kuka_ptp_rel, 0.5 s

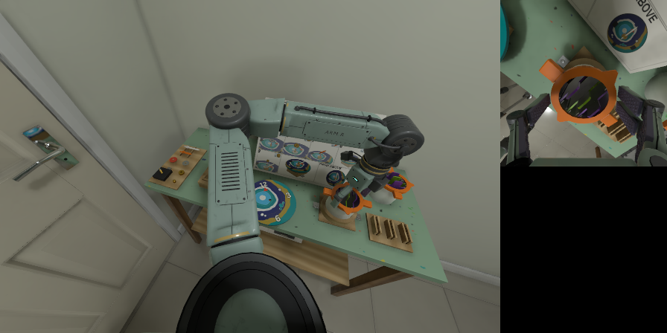R joints -14 105 85 116 -106 -87 52, 529 -310 98, 0 -1 -100, 44 -90 1, 106. Torso joints 611. Base. Camera 235 1 560, 68 1 -74, 1 -100 0

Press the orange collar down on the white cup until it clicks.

PTP_REL {A1 0.16, A2 0.50, A3 -1.26, A4 -1.38, A5 -1.63, A6 -1.65, A7 0.89}
